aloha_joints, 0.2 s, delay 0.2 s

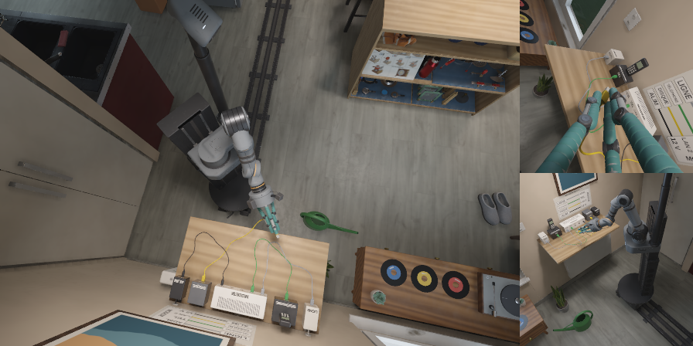R joints -90 113 18 140 7 -44 103, 525 -22 202, 82 -29 -50, 47 -16 87, 18. Torso joints 860. Base. Camera 567 -62 1368, -23 13 -96, 66 75 -6
[-1.578, 1.975, 0.313, 2.439, 0.117, -0.770, 1.800, 0.14, 0.860, 0.000, 0.000, 0.000]

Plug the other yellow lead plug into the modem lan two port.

[-1.519, 1.975, 0.212, 2.452, 0.480, -0.686, 1.576, 0.00, 0.861, 0.000, 0.000, 0.000]
